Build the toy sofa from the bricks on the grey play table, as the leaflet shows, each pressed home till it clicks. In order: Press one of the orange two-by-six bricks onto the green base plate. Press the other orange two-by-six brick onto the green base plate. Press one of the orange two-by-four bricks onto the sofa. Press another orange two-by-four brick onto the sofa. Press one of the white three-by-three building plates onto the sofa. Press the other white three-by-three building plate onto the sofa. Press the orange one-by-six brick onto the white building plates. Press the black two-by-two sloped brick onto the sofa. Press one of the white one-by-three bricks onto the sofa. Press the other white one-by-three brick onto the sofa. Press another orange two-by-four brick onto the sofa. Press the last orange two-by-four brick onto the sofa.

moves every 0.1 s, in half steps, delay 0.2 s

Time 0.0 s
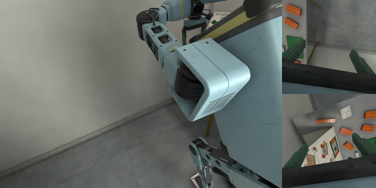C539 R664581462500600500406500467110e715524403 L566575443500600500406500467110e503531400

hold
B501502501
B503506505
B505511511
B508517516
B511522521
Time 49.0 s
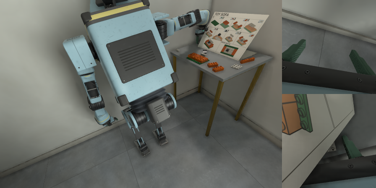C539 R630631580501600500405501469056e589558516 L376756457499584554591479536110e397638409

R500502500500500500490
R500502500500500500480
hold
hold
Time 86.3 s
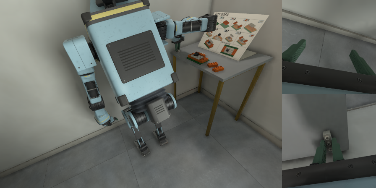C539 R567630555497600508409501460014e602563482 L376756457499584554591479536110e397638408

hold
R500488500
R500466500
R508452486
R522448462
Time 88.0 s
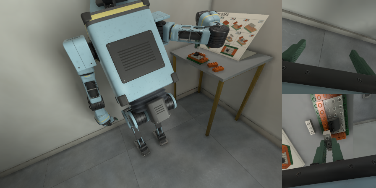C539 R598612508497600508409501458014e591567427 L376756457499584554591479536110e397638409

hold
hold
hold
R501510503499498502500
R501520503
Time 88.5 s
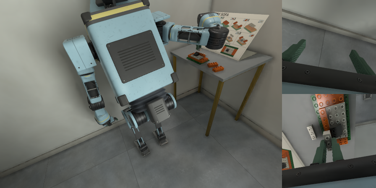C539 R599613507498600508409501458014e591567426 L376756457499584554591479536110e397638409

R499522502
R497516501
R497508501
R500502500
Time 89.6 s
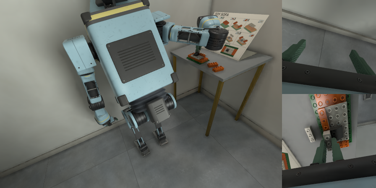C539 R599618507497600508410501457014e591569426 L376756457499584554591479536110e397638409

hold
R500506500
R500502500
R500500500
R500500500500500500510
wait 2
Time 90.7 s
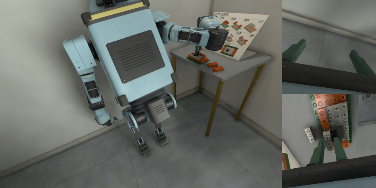C539 R599618507497600508410501457024e591569426 L376756457499584554591479536110e397638409

R529466508496500498500
R555484514491502496500
R560520517491502496500
R550550515493500497505
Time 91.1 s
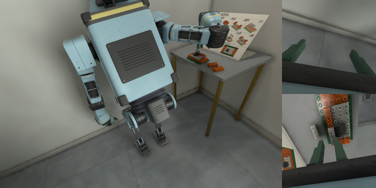C539 R605612509498600505409501458024e593565430 L376756457499584554591479536110e397638409

R529556508495500496500
R512548503
R502528501
R500510500500500500500
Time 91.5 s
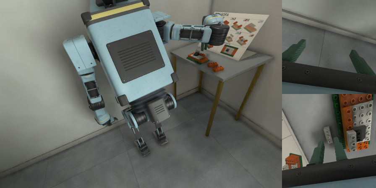C539 R613622511501600501409501458027e595567434 L376756457499584554591479536110e397638409

hold
hold
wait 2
R500514500
R502528501
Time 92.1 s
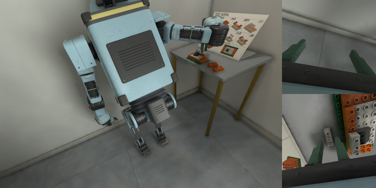C539 R613623511501600501409501458029e595568434 L376756457499584554591479536110e397638409

R502532501
R500526500501500498500
R500516500
hold
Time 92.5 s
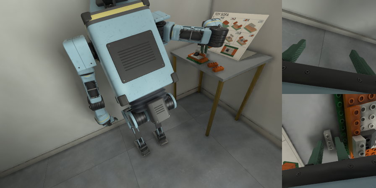C539 R613629511501600501409501458029e595570435 L376756457499584554591479536110e397638409

hold
hold
R500500500500500500471
hold
hold
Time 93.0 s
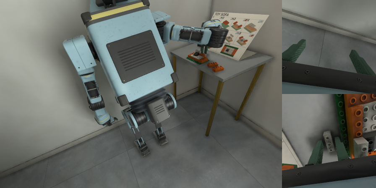C539 R613630511501600501409502458022e595570435 L376756457499584554591479536110e397638409

hold
R500488500
R501468498
R494444489
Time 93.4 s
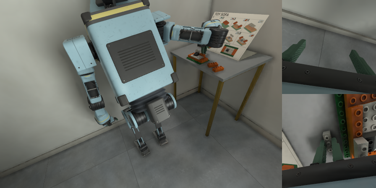C539 R613629511501600501409502458014e595570435 L376756457499584554591479536110e397638409

R485426474
R476424460
R467432443499500502500
R467458443
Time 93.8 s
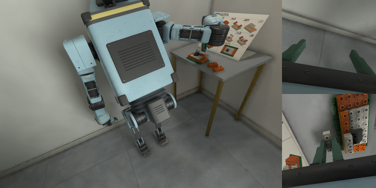C539 R610615506502600501409502458014e593565429 L376756457499584554591479536110e397638409

R475490457
R484508476
R493508491
hold
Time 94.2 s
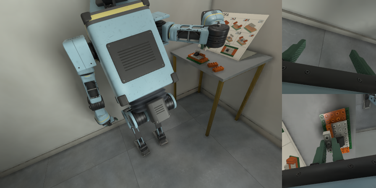C539 R604610497501600501409501458014e588563420 L376756457499584554591479536110e397638409

hold
R503510499
R503522499500498500500
R500528500
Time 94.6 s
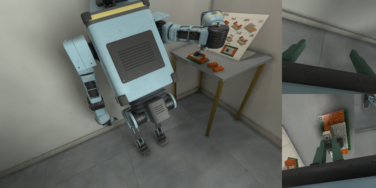C539 R604611496501600501409501458014e587564420 L376756457499584554591479536110e397638409

R499528502
R499522502
R499516502
R499508502
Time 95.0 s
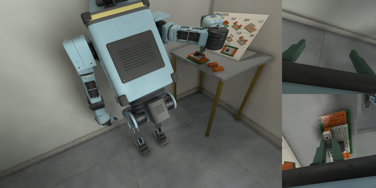C539 R604617496501600501410501457014e587566420 L376756457499584554591479536110e397638409

hold
hold
R500508500
R500514500
hold
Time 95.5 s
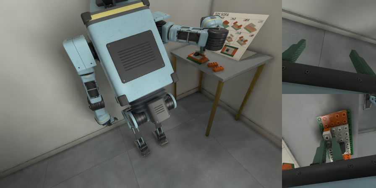C539 R604618497501600501410501457014e587567420 L376756457499584554591479536110e397638409

hold
R500504500
R500502500
R500500500
R500500500502500501510
hold
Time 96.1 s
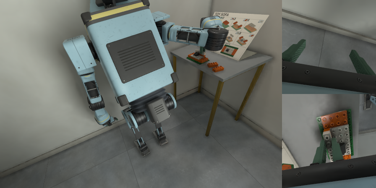C539 R604619497501600501410501457014e587567420 L376756457499584554591479536110e397638409

hold
hold
R500496500
R500476500
R501458492500502500500
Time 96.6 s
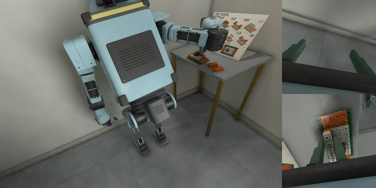C539 R604619496501600501410501457024e587567420 L376756457499584554591479536110e397638409

R509468458500506500500
R516488420500510500540
R521504394499514502540
R522514386499516502540
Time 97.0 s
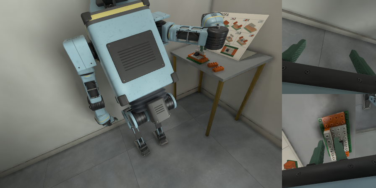C539 R606613491501600502408501460024e582564413 L376756457499584554591479536110e397638409

R522520381500516500534
R523522384500516500500
R519524391499514502500
R518526406497512501500
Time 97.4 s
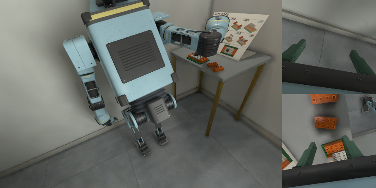C539 R611615466501600502404501471078e565564399 L376756457499584554591479536110e397638409

R514532436498508499500
R506536466500504500500
R502526486500502500500
hold
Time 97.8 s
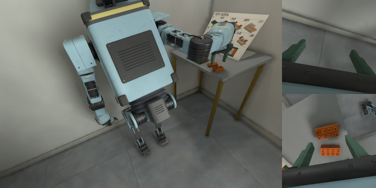C539 R615620449501600501403501478078e558566395 L376756457499584554591479536110e397638409

hold
hold
R504510502498500499500e503512503
R506522502
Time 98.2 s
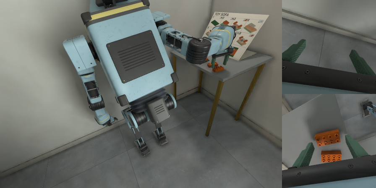C539 R615624447501600501402501479078e557567395 L376756457499584554591479536110e397638409

R503528503
R502526501
R500516500
hold
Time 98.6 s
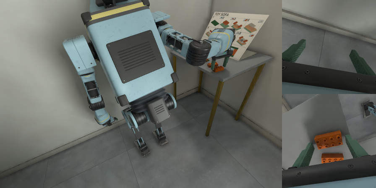C539 R616628447501600500402501479078e557570395 L376756457499584554591479536110e397638409

hold
hold
R502500501500500500460
R500500500500500500460
R500500500500498500460
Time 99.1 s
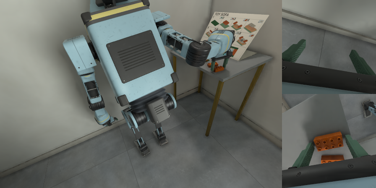C539 R616629448501600500402501479073e557571396 L376756457499584554591479536110e397638409

R500500500500500500490
R500486500500500500490
R499462502500500500490
R493446521500496500500
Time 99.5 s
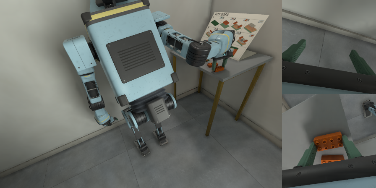C539 R616629448501600501402501478062e557571396 L376756457499584554591479536110e397638409

R482442558500490500500
R473446591500484500500
R468448608500482500500e561484536
R465454609500482500500
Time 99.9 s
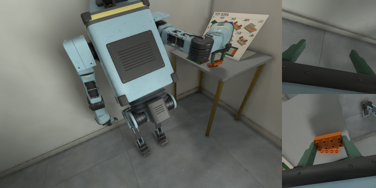C539 R612617459501600500404501472062e563564398 L376756457499584554591479536110e397638409

R468458604500482500500
R473474586502484501500
R482502560502490501500
R491514533
